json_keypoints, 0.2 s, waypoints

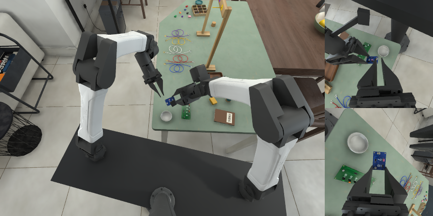R 393 37 83, 21 46 -86, 70 54 46, 34. L 363 101 154, -34 -46 -82, -64 75 -16, 13. Camera 15 14 726, 44 10 -89, 23 -97 0
{"right": {"points": [367.3, -18.1, 186.0, 373.7, 22.7, 70.2, 411.6, 51.8, 95.0]}, "left": {"points": [404.0, 156.7, 252.5, 352.6, 113.8, 151.5, 373.6, 88.9, 156.8]}}

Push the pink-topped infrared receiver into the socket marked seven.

{"right": {"points": [401.2, 15.1, 171.7, 392.0, 52.7, 56.0, 429.8, 71.7, 67.5]}, "left": {"points": [386.6, 211.7, 281.7, 335.7, 169.0, 180.4, 356.9, 144.2, 185.6]}}
